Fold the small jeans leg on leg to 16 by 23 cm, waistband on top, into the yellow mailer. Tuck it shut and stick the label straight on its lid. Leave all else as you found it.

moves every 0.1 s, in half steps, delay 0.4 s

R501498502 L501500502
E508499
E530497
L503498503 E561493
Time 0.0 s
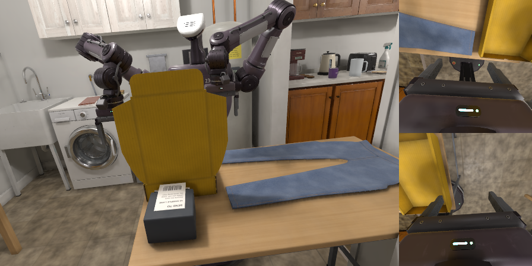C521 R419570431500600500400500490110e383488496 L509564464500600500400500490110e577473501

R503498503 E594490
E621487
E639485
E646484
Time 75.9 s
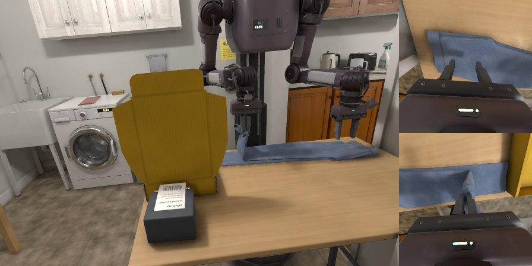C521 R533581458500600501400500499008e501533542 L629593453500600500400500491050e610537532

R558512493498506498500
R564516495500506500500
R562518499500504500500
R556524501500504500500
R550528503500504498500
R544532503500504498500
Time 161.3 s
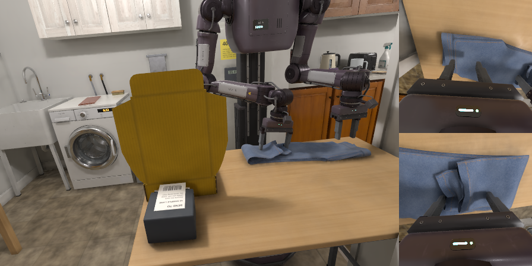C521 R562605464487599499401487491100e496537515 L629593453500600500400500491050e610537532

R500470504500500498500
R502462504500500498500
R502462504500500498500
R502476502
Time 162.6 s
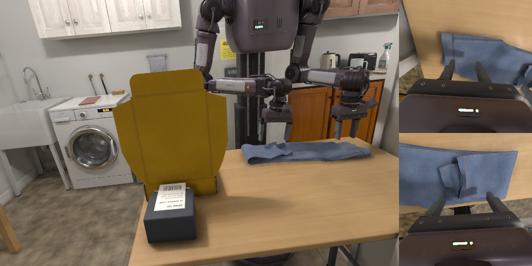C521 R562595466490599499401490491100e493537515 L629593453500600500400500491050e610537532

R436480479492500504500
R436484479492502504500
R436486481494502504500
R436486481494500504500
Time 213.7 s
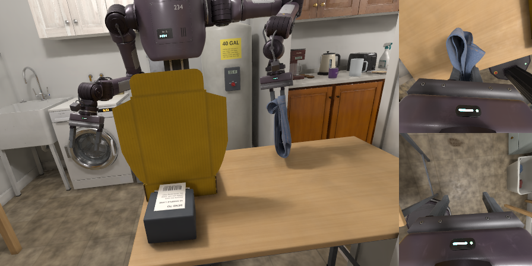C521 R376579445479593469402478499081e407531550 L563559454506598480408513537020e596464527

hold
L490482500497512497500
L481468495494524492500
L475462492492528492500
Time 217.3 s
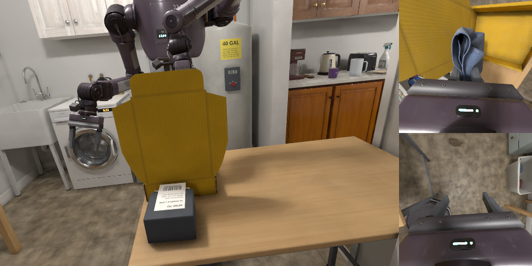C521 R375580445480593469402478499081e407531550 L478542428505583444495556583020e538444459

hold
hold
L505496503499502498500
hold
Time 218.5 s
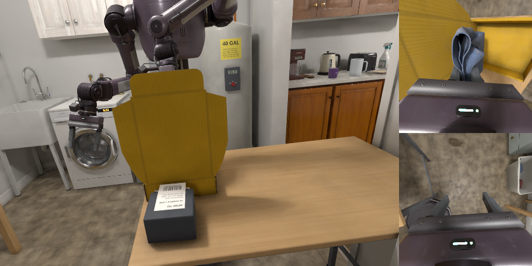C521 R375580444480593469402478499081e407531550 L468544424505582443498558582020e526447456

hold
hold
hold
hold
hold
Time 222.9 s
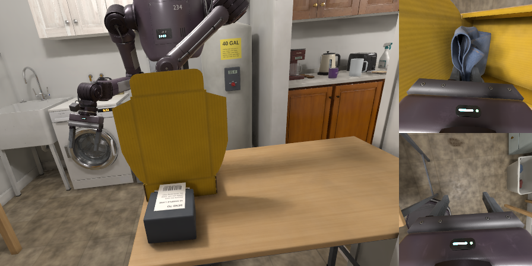C521 R375580445480593469402478499081e407531550 L469576411506583444503556583020e521468454

L502524525
L501522527504500501500
L499522529506500501500
L499524531508500502500
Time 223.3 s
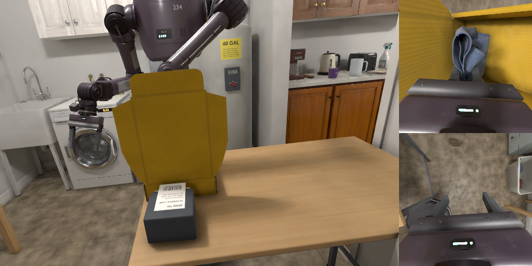C521 R375580445480593469402478499081e407531550 L468581415505584446502554584020e522473455

L499524531508500500500
L501522529506500500500
L501522529506500501500
L499522529508500502500
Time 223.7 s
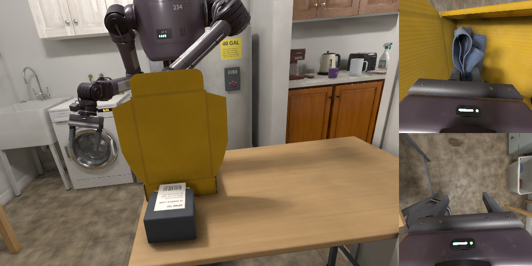C521 R375580445480593469402478499081e407531550 L468587421505586449500551586020e523478456

L499522529508500500500
L500520527508500502500
L500520527508500502500
L500520525508500502500e495508503
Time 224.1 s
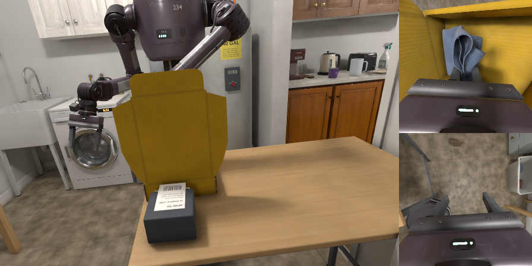C521 R375580445480593469402478499081e407531550 L468592427504588453498547588020e523482457

L499518522508500502500
L499518522510500500500
L501520523510500500500
L501520523508500502500
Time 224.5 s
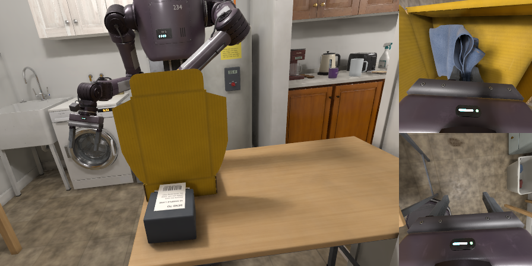C521 R375580445480593469402478499081e407531550 L467597432504591458497542591020e523485458

L501518521508500502500
L502512517508500500500
hold
hold
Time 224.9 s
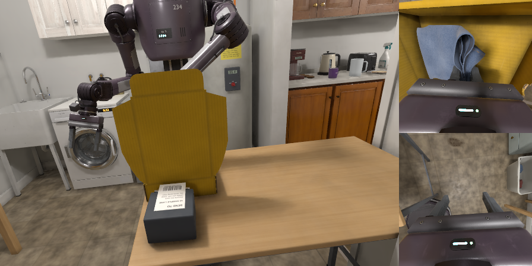C521 R375580445480593469402478499081e407531550 L467601437503593464496537593020e522487458

hold
hold
hold
hold
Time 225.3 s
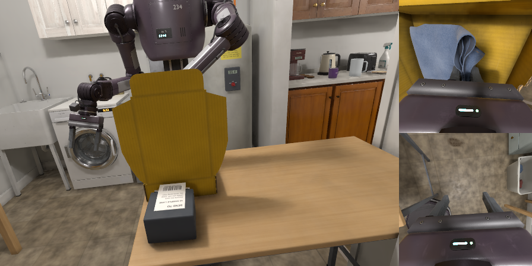C521 R375580445480593469402478499081e407530550 L467603439503594466495534594020e522489459

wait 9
L501498502500500500500
hold
hold
hold
hold
L501498502500500500500
hold
hold
hold
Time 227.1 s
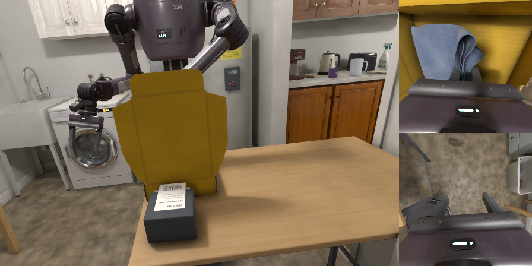C521 R375580445480593469402478499081e407531550 L467603438503594465495535593020e522489459

L501498502500500500500
hold
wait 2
L502506509506502501500
L501512513510504500510
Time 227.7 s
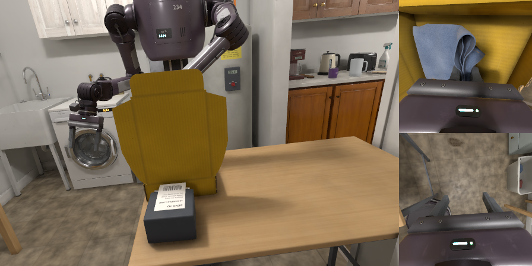C521 R375580445480593469402478499081e407531550 L467602438504593464495536593020e522488459

L501510513510504500504
L501506511508502500511
L501504511508500500500
L502502507508500500507
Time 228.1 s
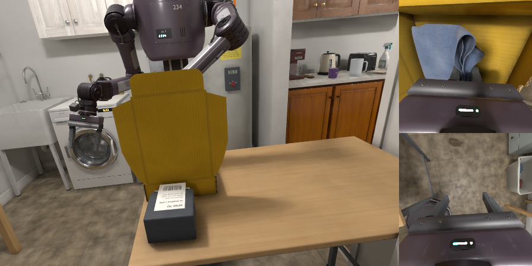C521 R375580445480593469402478499081e407530550 L467603439503594465495535594020e522488459

L502502509508500500500
L501502513508500500518
L501502511508500502500
L502500509508500502506
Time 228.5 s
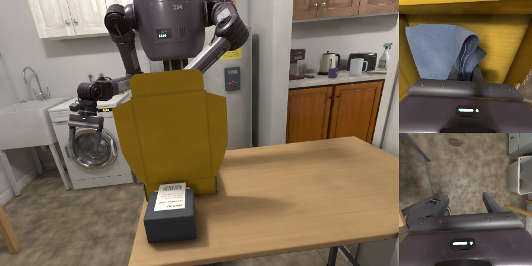C521 R375580445480593469402478499081e407531550 L467604440503595470496530595026e523489459

L502500509508500502500
L502500509508500500506
L501500511506500500500
L501500511504500501506
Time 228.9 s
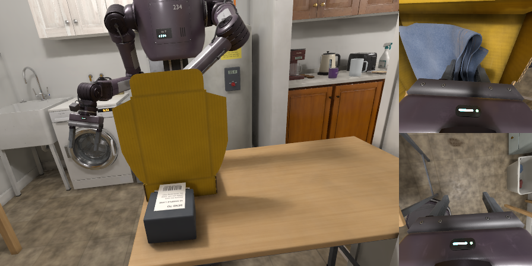C521 R375580445480593469402478499081e407531550 L467604442502597475496525597050e523489459

L501500511504500501500
L501500511506500501506
L501500511506500501500
L501500511504500499506
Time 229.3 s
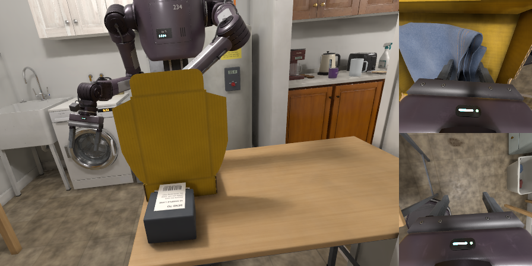C521 R375580445480593469402478499081e407531550 L467604444502598480496520598062e524489459

L501500511504500499500
L500500508506500501506
L502500509506500501500
L502498507504500501500
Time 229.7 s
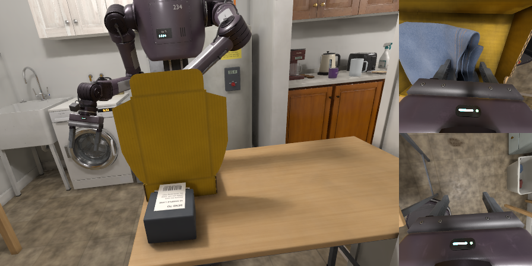C521 R375580445480593469402478499081e407531550 L467604445501599483496517599074e525489459

hold
L501500502
hold
hold
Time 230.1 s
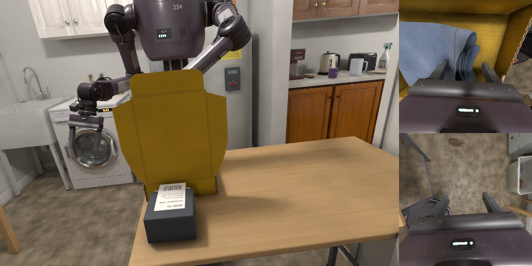C521 R375580445480593469402478499081e407530550 L466604447501599487496514599081e525489459

L501496502506500500495
L502492500512500501490
L500492498512500501500
L502492499512500501490
L501494502512500501500
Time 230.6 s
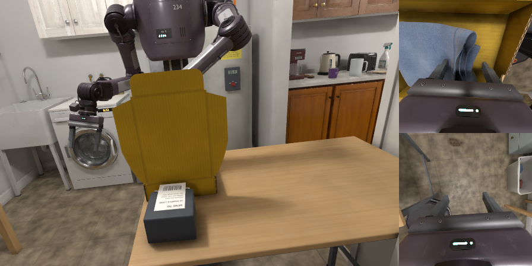C521 R375580445480593469402478499081e407530550 L466604447501599488496512599081e525489459

L501494504512500501495
L500496506510500500500
L500498506508500500496
L500498508510500502500
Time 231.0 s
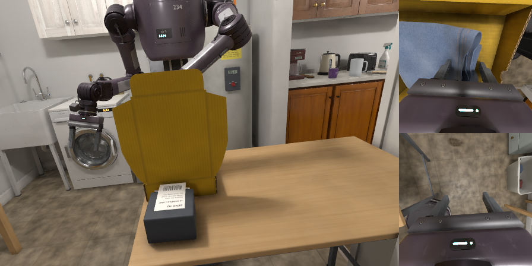C521 R375580444480593469402478499081e407530550 L467602446501600497496503600067e525488459

L500498510510500502496e494496499
L501498513510500500500
L501498513510500500494
L500500515510500500500
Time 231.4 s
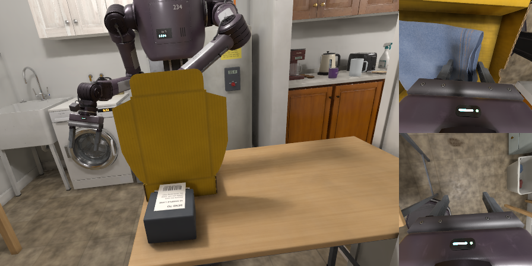C521 R375580445480593469402478499081e407530550 L466601447500600504496496600058e524488459

L500500515508500502497
L499498512506500501500
L501498511506500501497
L501500513
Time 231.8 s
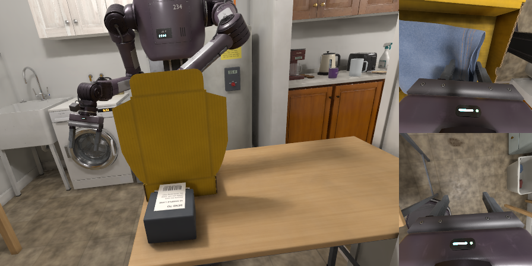C521 R375580445480593469402478499081e407530550 L466601449499599511496489599049e524488459

L501502511504500499497
L500500510504500499500
L500500510504500501497
L501502513504500501500
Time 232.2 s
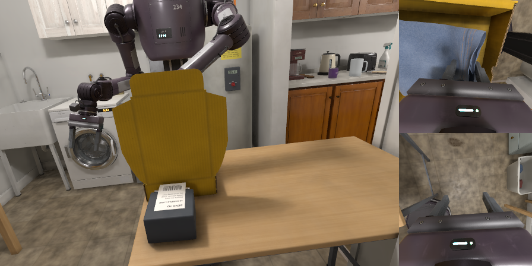C521 R375580445480593469402478499081e407530550 L466601451498599516496484599043e524488459

L501502513504500501497
L500502515506500501500
L501502513
L502502509
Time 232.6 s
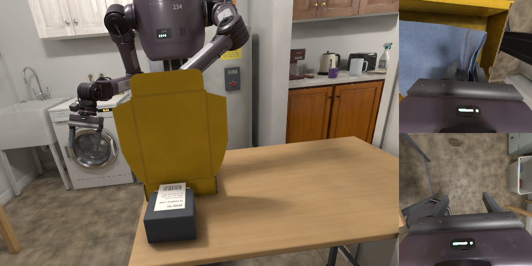C521 R375580445480593469402478499081e407530550 L466601452499598518496482598038e523489459

hold
hold
hold
hold
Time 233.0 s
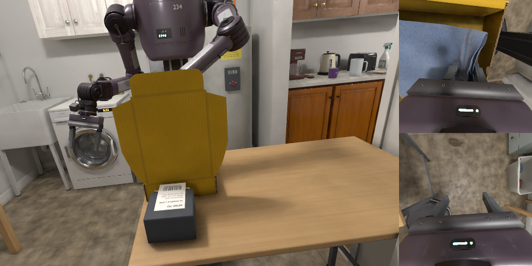C521 R375580445480593469402478499081e407530550 L465601454498598521496479598036e523490459

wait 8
L501488504
L501472504
L501466502
L502464500
L502464499
L505464497
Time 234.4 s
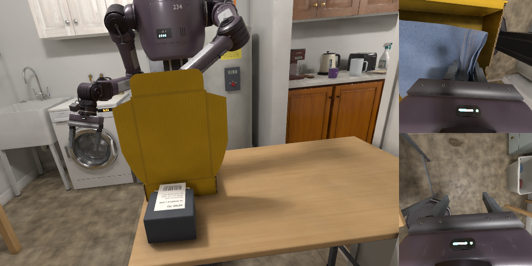C521 R375580445480593469402478499081e407530550 L465600455498598521496479598036e524489459

L505464497497498503500
L509462496492498506500
L518460492490498508500e544470499
L523462491490500508500
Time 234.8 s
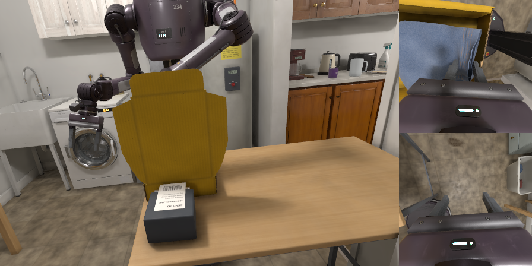C521 R375580445480593469402478499081e407530550 L465593454498598521496479598035e526485458

L527466490492500508500
L532470489492498508500
L536476488491498510500
L537482491491500512500
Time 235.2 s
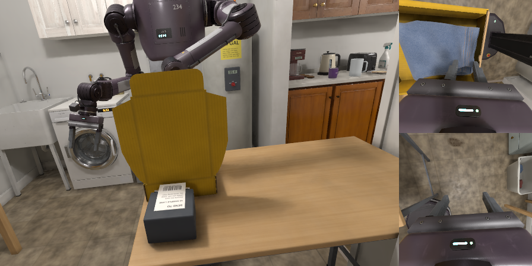C521 R375580445480593469402478499081e407530550 L467584453494599516496484599035e534480457

L544484490493500513500
L550484490493498513500
L556486489492498515500
L561490488492500515500e569484544
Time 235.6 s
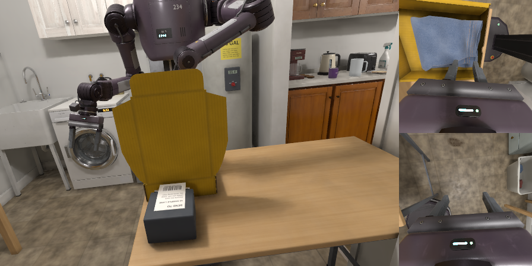C521 R375580445480593469402478499081e407530550 L474578450487599509496490599035e546475460

L565492487491500512500
L563492489491498512500
L541496494
hold
